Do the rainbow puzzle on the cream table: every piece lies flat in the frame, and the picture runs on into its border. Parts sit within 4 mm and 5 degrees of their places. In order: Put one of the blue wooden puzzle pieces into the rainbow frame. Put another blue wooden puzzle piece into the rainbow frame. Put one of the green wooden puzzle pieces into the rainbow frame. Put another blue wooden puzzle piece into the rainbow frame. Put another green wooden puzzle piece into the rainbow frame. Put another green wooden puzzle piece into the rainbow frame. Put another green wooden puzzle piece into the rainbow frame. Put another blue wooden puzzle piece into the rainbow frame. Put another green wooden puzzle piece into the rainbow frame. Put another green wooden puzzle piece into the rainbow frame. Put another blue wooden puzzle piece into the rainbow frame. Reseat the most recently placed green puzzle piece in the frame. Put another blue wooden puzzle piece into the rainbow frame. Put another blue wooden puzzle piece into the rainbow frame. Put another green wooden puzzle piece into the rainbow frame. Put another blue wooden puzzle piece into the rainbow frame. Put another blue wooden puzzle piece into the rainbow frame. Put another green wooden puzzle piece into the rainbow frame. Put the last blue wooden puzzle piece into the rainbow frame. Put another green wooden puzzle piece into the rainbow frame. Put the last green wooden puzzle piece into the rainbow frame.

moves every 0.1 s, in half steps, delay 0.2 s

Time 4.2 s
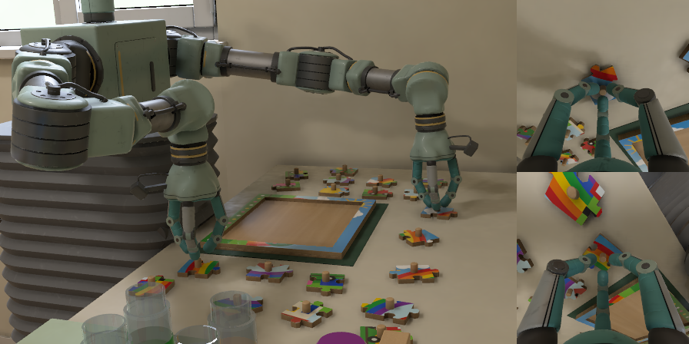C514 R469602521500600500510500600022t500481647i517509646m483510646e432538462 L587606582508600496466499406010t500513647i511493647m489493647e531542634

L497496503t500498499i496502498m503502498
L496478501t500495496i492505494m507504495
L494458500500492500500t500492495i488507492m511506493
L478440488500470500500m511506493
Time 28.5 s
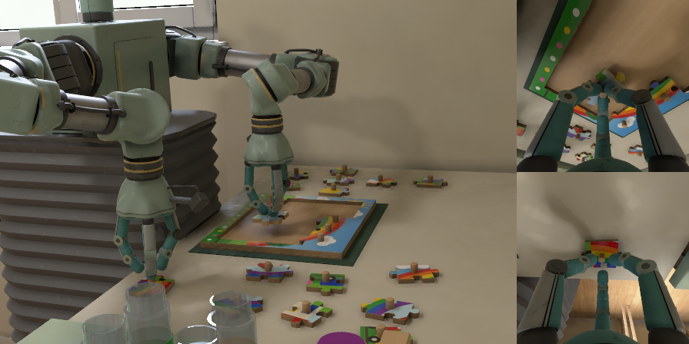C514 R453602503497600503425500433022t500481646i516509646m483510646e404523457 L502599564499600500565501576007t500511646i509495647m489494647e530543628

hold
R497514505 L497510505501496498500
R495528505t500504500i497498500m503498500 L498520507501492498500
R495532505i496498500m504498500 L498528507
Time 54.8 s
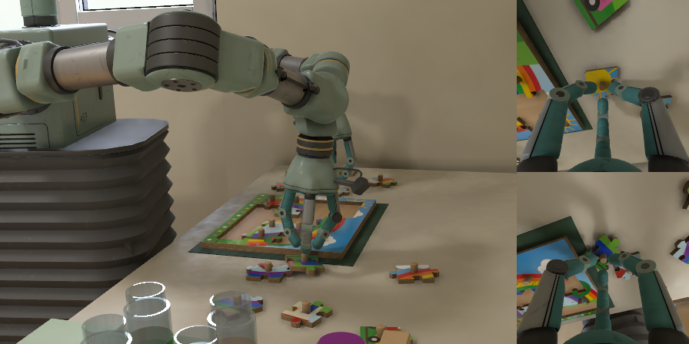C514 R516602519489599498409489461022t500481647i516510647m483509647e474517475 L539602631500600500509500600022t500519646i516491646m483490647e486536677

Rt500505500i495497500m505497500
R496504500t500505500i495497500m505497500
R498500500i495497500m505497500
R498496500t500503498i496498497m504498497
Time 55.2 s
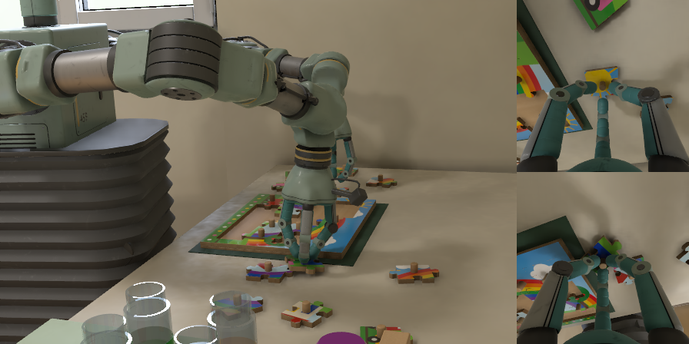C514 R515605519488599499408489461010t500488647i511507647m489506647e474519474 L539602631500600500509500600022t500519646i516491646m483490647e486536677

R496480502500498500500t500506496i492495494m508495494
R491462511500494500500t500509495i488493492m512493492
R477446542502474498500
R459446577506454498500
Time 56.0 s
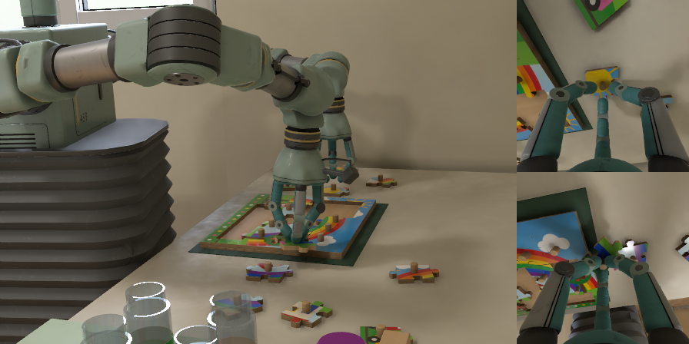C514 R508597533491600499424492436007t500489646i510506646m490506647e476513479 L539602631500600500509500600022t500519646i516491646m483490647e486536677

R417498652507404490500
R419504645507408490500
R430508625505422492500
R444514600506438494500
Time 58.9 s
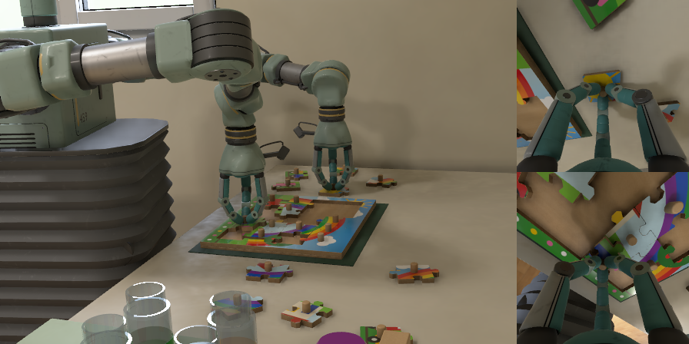C514 R489604569500600503492503400008t500488647i510506646m488506647e485517503 L539606630500600500509500600009t500513647i511494647m490494648e486538676

R498502498t500496500i506503501m497502500 L499442488500526500500t500492495i489506493m511507493
R496496498t500495500i508505502m495504500 L500438476500550500500
R496484498t500496500i509505502m494504500 L502450466500576500500m510506494
R498472496i509505503 L501466458500596500500
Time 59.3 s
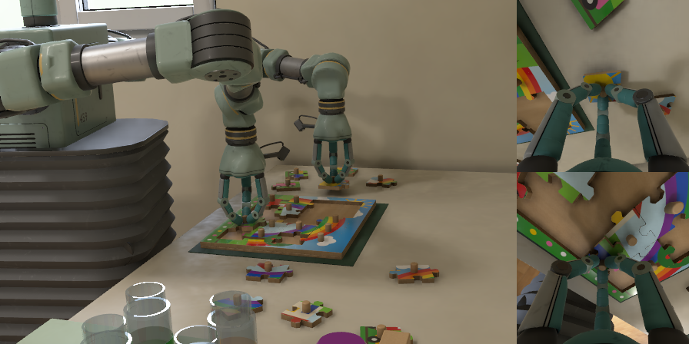C514 R489604569500600503492503400014t500484647i511507645m486508647e485517503 L539600630500600500518500598007t500512646i510495646m491495646e487535676

R503464482i508504502m499501500 L503482454500606500500
R506462464i501500501 L501490452500612500500
R510468437i498499500m501499500 L503494450500614500500
R513474415 L503496450500614500500
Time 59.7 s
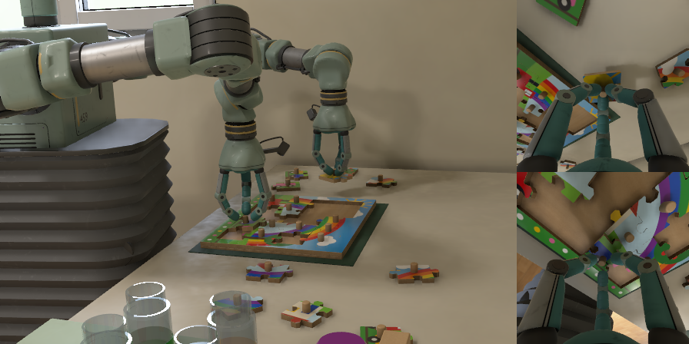C514 R490600566500600503492503400025t500481647i520511647m483510647e484514501 L540597622500600500570500572007t500512646i510495646m491495646e489530672

R516482399498500500500 L503496450500614498500
R517488391 L503496450500614500500
R517494387i499499500 L503496452500614498500
R519496385498500500500 L503496452500614500500
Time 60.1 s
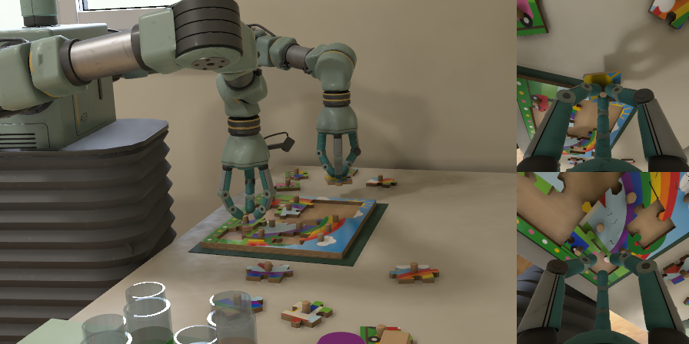C514 R492597554500600502492502400023t500481647i517510647m483509647e480511489 L541596616500600500596500528007t500512646i510495646m491495646e492528666

R519496383 L503496452500614500500
R519498383e455492423 L503498450500614500500
R519502385498500498500 L503496452500614500500
R519506387 L501496450500614498500
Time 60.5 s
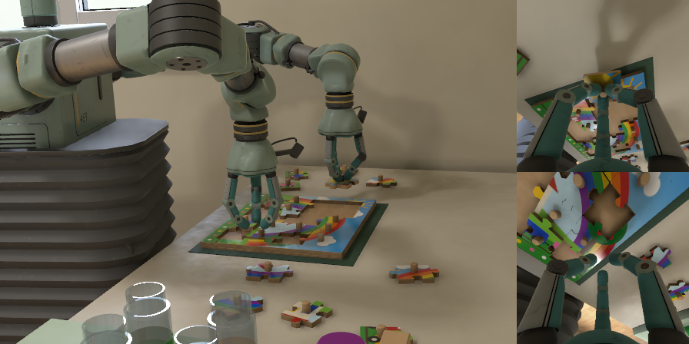C514 R495597534499600502492502400022t500481647i517509647m483509647e473510475 L542596608500600500592500462007t500512646i510495646m491495646e495526660

R517510397498500498500 L501496452498614498500
R514514407 L501498452500614500500
R511518427498500500500 L503500454500612500500
R509522445 L503504456500606500500
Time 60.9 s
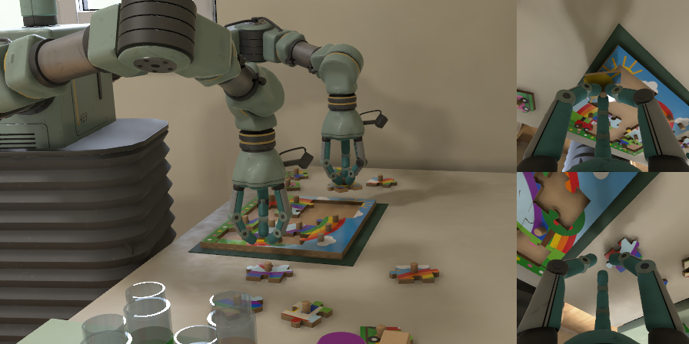C514 R498599518500600501492501400022t500481647i517509647m483509647e466509464 L542596600500600500555500417007t500512646i510495646m491495646e497524654

R504518466498500500500 L502510462500592500500
L502512470498574500500
L499510482500548500500i491506494
hold
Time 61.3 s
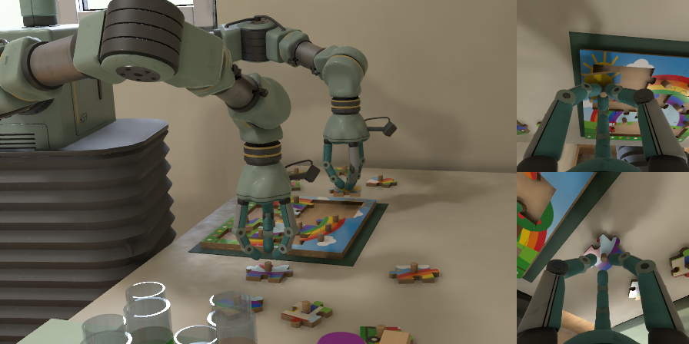C514 R499602513500600500492500400022t500481647i517509647m483509647e463511461 L543598594500600500511500401007t500512646i510495646m491495646e498523648

hold
L498498500
L498498500
hold
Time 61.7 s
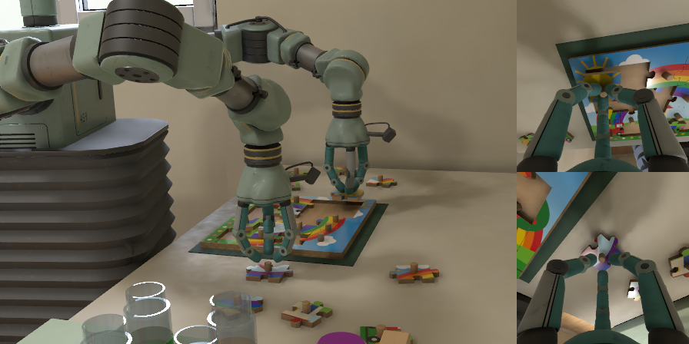C514 R499602513500600500492500400022t500481647i517509647m483509647e463511461 L543599593500600500504500400007t500513646i510495646m491495646e499523647

hold
hold
R498496502
R498496504
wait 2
R498498502
hold
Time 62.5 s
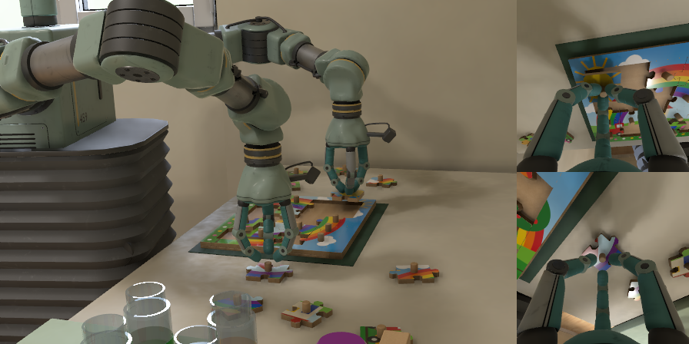C514 R499602513500600500492500400022t500481647i517509647m483509647e463511461 L543599593500600500504500400007t500513646i510495646m491495646e499524647

hold
L498510502498498500500
L496522502498494502500
L496530502
L496528502
L498522502
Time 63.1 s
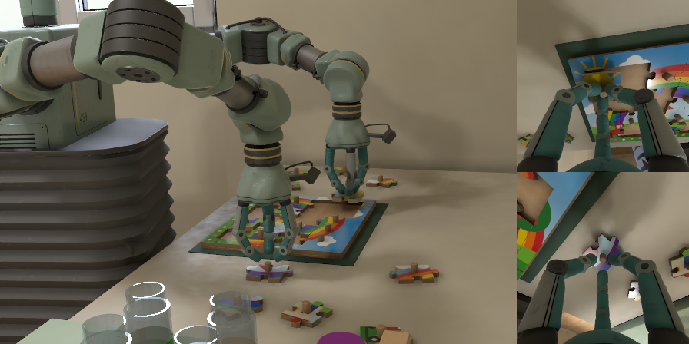C514 R499602513500600500492500400022t500481647i517509647m483509647e464511461 L543601594499600499506499400007t500513646i510495646m491495646e499525647

L500516502t500494497i493504497m507505496
L500510502t500498499i498501499m502502499
L498508500t500501500i501500500m499500500
Lt500502500i502499500m498499500
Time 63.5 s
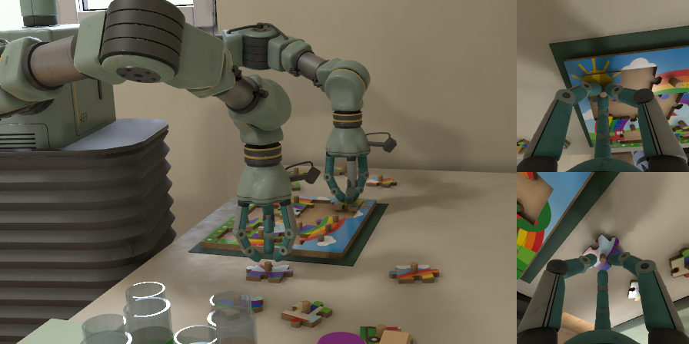C514 R499602513500600500492500400022t500481647i517509647m483509647e464511461 L543604594499600499506499400007t500513646i511495646m491495646e499528646

L498500500t500503500i503499500m497498500
L498494500t500504500i503498500m497498500
L496488500t500503500i503498500m497498500
L492470499t500501500
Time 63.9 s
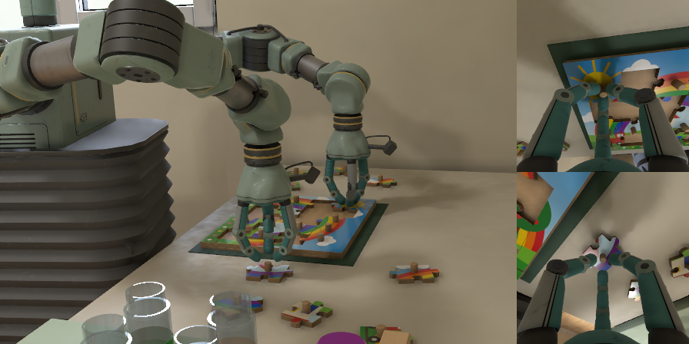C514 R499602513500600500492500400022t500481647i517509647m483509647e464511461 L543605594499600499506499400013t500515646i513494646m488494646e499528646

L480456493500498498500t500501500i502499500m497498500
L446448477498496496500i501499500
L409454462497496492500i501499500
L372468446495494490500
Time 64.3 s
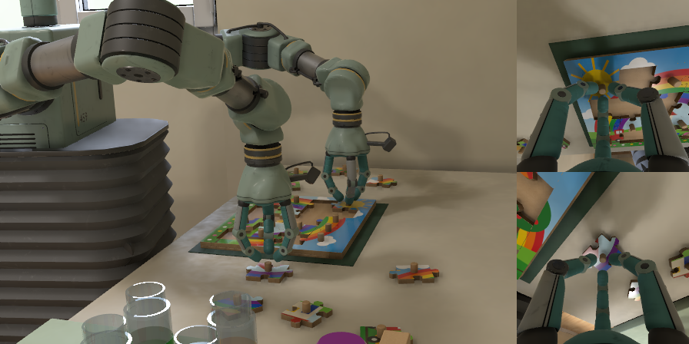C514 R499602513500600500492500400022t500481647i517509647m483509647e464511461 L542602593499600499507499400019t500518646i515492646m485492646e499525648

L350480435495494488500
L335490430495492488500
L331494429495492488500
L333500428493492488500
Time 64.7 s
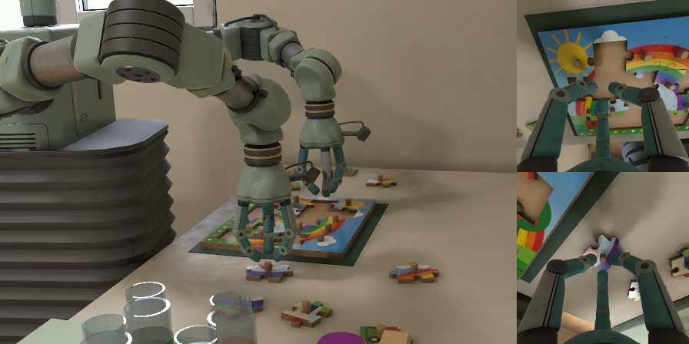C514 R499602513500600500492500400022t500481647i517509647m483509647e464511461 L521597584505600497510497401021t500518646i516491646m484491646e498522651

L339504432493492490500
L360512443493492490500
L389514453
L428512471
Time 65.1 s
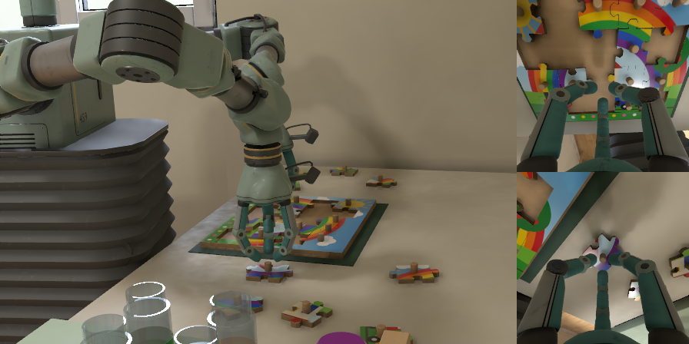C514 R499602513500600500492500400022t500481647i517509647m483509647e464511461 L497597573512599495513493401021t500518646i516491646m484491646e499523644

L461508484498498498500
hold
hold
hold
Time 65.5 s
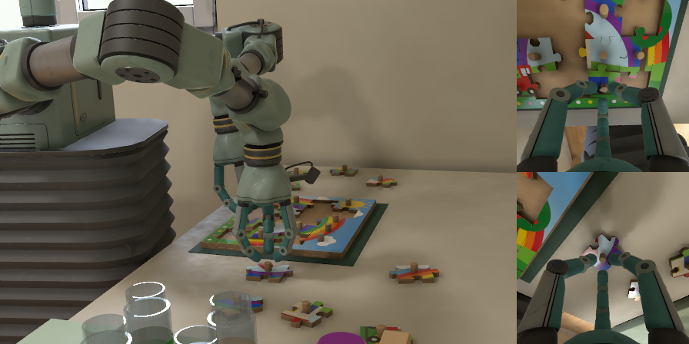C514 R499602513500600500492500400022t500481647i517509647m483509647e464511461 L488599569514599494515492401021t500518646i516491646m484491646e500525638

hold
L500512502500500502500
L502524500t500497500i497501500m503502500
L502528500m504502500
L502522500500500502500t500496500i496502500m504502500
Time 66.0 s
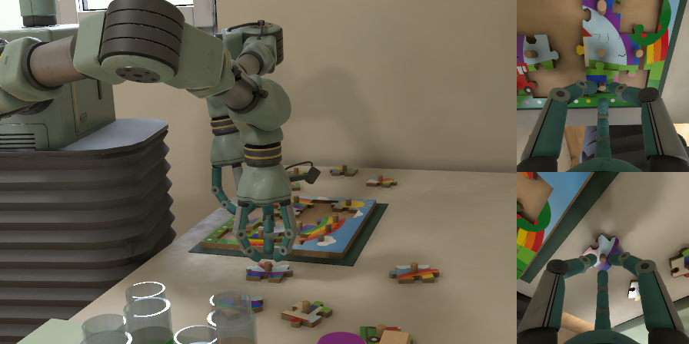C514 R499602513500600500492500400022t500481647i517509647m483509647e464511461 L488601569513599493515491402020t500518646i516491646m484491647e500527638

Lt500496501i496502501m504502500
Lm504502500
L498500502t500496500i496502500m504502500
L498496502t500495500i499501500m501500500
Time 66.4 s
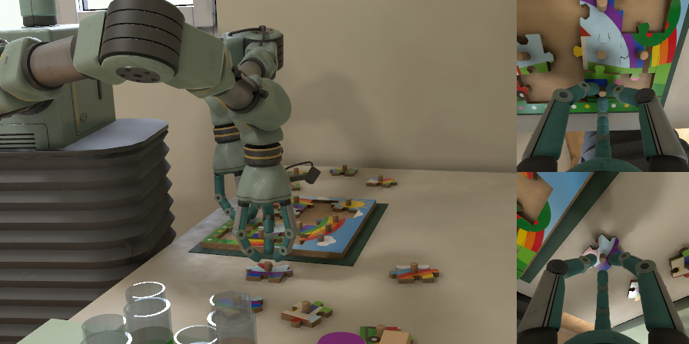C514 R499602513500600500492500400022t500481647i517509647m483509647e464511461 L489604569512599494515492402011t500513647i512493647m488493647e500529638

L498480502t500497499i496503498m503502498
L498464502500500502500t500495497i491505495m508505495
L500452500505500508500t500493495i488507493m511507493
L502454498509498515500t500494497i491505495m508505496
